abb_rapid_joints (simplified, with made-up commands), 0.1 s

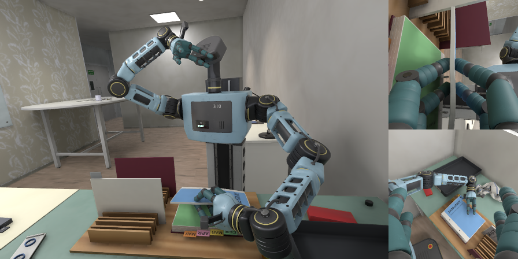R joints 121 39 -43 121 -69 80 -52, 257 2 523, 42 76 -49, 89 -44 9, 112, tips 19 -66 131, 19 66 131, -19 66 131, -19 -66 131. L joints 58 35 -63 61 -39 96 -110, 467 98 102, -47 -86 -21, -28 -9 96, 0, tips 18 6 130, 19 -8 131, -19 -7 130, -19 7 130. Torso joints 627. Base. Camera 896 298 438, -87 -43 -24, -43 90 -6
T_ROB_R: MoveAbsJ [121.3,38.9,-42.8,120.6,-69.0,79.6,-52.1], v10, fine, tool0;
T_ROB_R: g_MoveTo 111.7;
T_ROB_R: Set_thumb [18.6,-65.9,131.2];
T_ROB_R: Set_index [18.6,65.7,131.2];
T_ROB_R: Set_middle [-18.6,65.7,131.2];
T_ROB_R: Set_ring [-18.6,-65.7,131.2];
T_ROB_L: MoveAbsJ [57.8,34.7,-63.0,60.6,-39.4,96.1,-109.8], v10, fine, tool0;
T_ROB_L: g_MoveTo 0.0;
T_ROB_L: Set_thumb [18.4,6.4,129.8];
T_ROB_L: Set_index [18.6,-8.2,130.6];
T_ROB_L: Set_middle [-18.6,-7.5,130.2];
T_ROB_L: Set_ring [-18.6,7.3,130.2];
Set_torso [626.7];
Set_base [0.0,0.0,0.0];

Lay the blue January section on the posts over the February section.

T_ROB_L: MoveAbsJ [57.5,34.4,-63.1,59.9,-39.6,96.2,-110.5], v30, fine, tool0;
T_ROB_L: Set_thumb [18.4,-15.6,116.8];
T_ROB_L: Set_index [18.6,28.7,102.6];
T_ROB_L: Set_middle [-18.6,27.4,104.0];
T_ROB_L: Set_ring [-18.6,-27.3,104.0];
Set_base [0.0,-0.1,0.0];
